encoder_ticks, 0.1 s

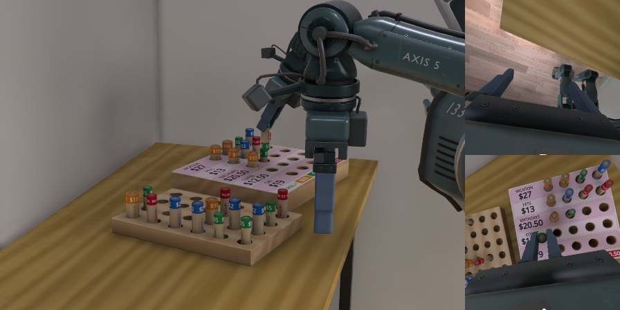R joints 121 71 -107 119 77 -87 -109, 463 -351 163, 44 -20 -88, -42 -91 0, 17. L joints 10 117 11 104 122 -102 18, 328 432 264, 0 0 -100, 0 -100 0, 110. Torso joints 258. Base. Camera 328 1312 583, 12 -95 -28, -99 -13 0
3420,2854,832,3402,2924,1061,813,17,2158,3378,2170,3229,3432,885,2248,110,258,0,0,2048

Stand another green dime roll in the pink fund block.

3433,2930,824,3366,2910,1061,728,0,2158,3378,2170,3230,3431,885,2248,110,259,0,0,2048
